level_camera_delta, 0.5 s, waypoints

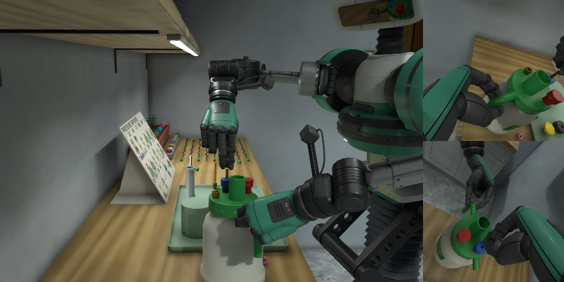R 35 214 810, 0 100 1, -10 1 -99, 0, tips 16 41 123, 24 50 126, 6 49 125, -10 42 61, -22 40 55. L 88 294 692, -8 57 82, 96 -17 22, 10, tips 17 -34 124, 25 -60 125, 10 -59 125, -10 -43 56, -22 -42 51. Base. Camera 474, 0 20 98, 100 -1 0

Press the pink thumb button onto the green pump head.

R500501500t501505499i500497499m500496499r500500500l500500501 L500500500500500500490t504468485i497513495m495519490r500500500l501501501 B500500500
